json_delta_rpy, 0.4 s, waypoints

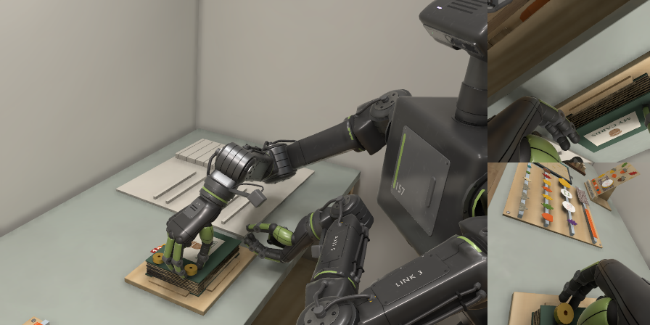R 493 -74 915, 0 4 -100, 91 42 1, 24, tips 13 27 125, 24 66 125, 6 65 125, -10 40 61, -21 40 55. L 359 -142 938, 82 -57 0, 6 10 99, 14, tips 15 -32 124, 24 -61 125, 6 -61 125, -10 -40 66, -22 -40 59. Base. Camera 567 738 1528, -18 -89 -42, -98 17 7

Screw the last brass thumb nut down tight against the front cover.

{"right": {"position": {"x": 0.6, "y": -0.2, "z": 0.9}, "rotation": {"roll": -0.8, "pitch": -2.5, "yaw": 49.0}, "thumb": {"thumb_x": 0.2, "thumb_y": 0.6, "thumb_z": -0.1}, "index": {"index_x": 0.0, "index_y": 0.5, "index_z": 0.0}, "middle": {"middle_x": 0.0, "middle_y": 0.2, "middle_z": 0.0}, "ring": {"ring_x": 0.0, "ring_y": 0.0, "ring_z": 2.5}, "little": {"little_x": 0.0, "little_y": 0.0, "little_z": 2.0}}, "left": {"position": {"x": -0.1, "y": -0.5, "z": 0.0}, "rotation": {"roll": 0.0, "pitch": 0.3, "yaw": 0.3}, "thumb": {"thumb_x": 0.0, "thumb_y": -0.1, "thumb_z": 0.0}, "index": {"index_x": 0.0, "index_y": -0.2, "index_z": -0.4}, "middle": {"middle_x": 0.0, "middle_y": -0.5, "middle_z": -0.6}, "ring": {"ring_x": 0.0, "ring_y": 0.0, "ring_z": 0.1}, "little": {"little_x": 0.1, "little_y": 0.0, "little_z": 0.1}}, "base": {"forward": -0.2, "left": -0.3, "turn_left": 0.0}}
